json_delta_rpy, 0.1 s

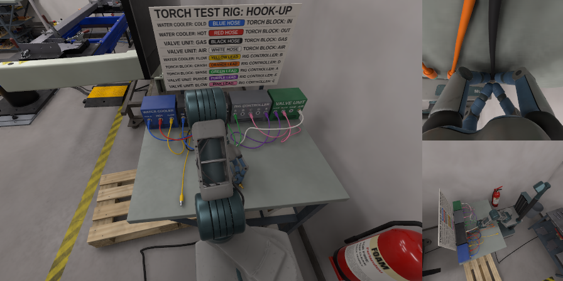R 369 8 26, -64 -33 -70, -11 -85 51, 9, tips 0 -19 155, 19 0 156, 0 9 151, -9 0 151. Base. Head -6 49. Camera 18 156 686, 66 -7 -75, -10 -100 0

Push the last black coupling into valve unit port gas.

{"arm": {"position": {"x": 4.8, "y": -7.5, "z": 12.0}, "rotation": {"roll": 1.6, "pitch": -0.4, "yaw": 2.0}, "grip": 0.00, "thumb": {"thumb_x": 0.0, "thumb_y": -1.8, "thumb_z": 0.7}, "index": {"index_x": 2.6, "index_y": 0.0, "index_z": 1.5}, "middle": {"middle_x": 0.0, "middle_y": 2.6, "middle_z": 1.5}, "ring": {"ring_x": -2.1, "ring_y": 0.0, "ring_z": 1.6}}}
